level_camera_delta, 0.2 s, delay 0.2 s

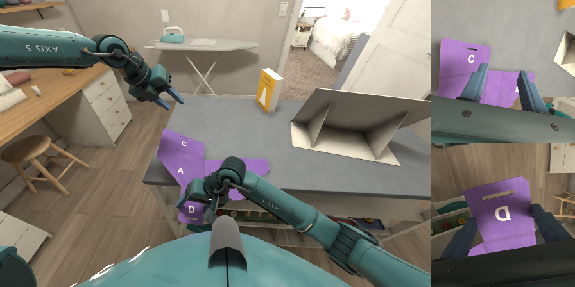R -71 505 228, -53 85 -3, -85 -53 -5, 81. L -137 279 468, 44 83 36, 89 -45 -5, 44. Base. Head 3 45. Camera 538, 0 70 71, 100 0 0

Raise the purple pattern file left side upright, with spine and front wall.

R497492504499513536483 L499547495500500500500 B500500500 E500500
